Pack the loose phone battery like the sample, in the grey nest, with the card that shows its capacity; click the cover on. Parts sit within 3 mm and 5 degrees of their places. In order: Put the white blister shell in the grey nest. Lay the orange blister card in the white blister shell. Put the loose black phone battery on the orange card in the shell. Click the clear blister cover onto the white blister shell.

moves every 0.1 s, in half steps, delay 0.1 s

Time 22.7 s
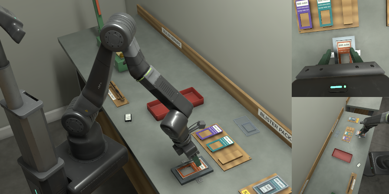C538 R521795525530594517543502410061e461658541

R428470583506508519500
R424478586504510521500
R422486586502510520500
R422490588500510518500
R422494588498510516500
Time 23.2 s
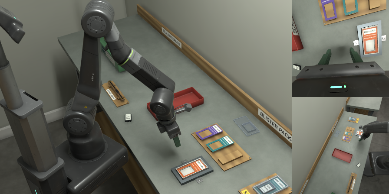C538 R501787548514597519533513406061e445650552

R422498588496510516500
R424500586494512513500
R424504586493512511500
R424506586493512511500
R426510586493510509500
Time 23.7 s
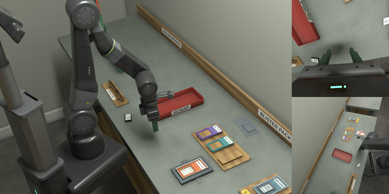C538 R480786571504599513521512403061e432647561

R426514586491510507500
R428516587491512505500
R430522583492512503500
R435528577494510501500
R445530564496508500500
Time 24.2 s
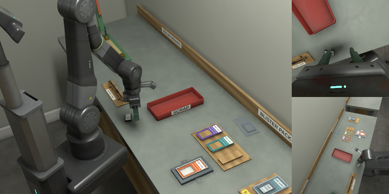C538 R460790594499600503510503401061e427648572

R458530550496506500500
R474528531
R488524517500502500500
R495516506
R498508502
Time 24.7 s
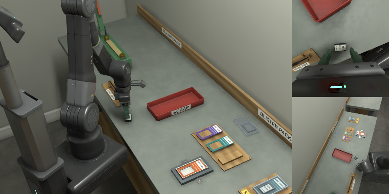C538 R451798606500600499505499400061e426652587

hold
hold
hold
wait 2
R502500498
hold
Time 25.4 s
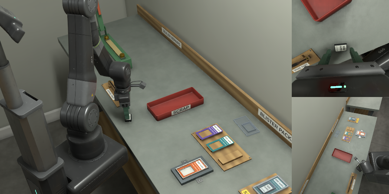C538 R451799606500600500505500400061e426653589

R500500498
hold
hold
R498506498
R498514496
R498520498
